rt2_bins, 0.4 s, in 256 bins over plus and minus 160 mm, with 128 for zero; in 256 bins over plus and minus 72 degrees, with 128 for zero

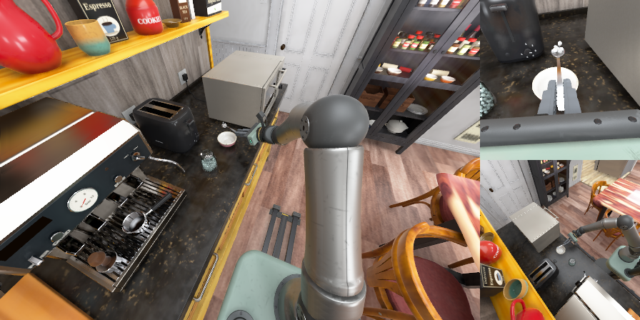R 557 404 1017, 20 91 -37, 98 -21 2, 9. Base. Camera 5 178 1520, 60 24 -76, 37 -93 0

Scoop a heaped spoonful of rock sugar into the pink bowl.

0 130 128 127 106 71 159 255 128 128 128
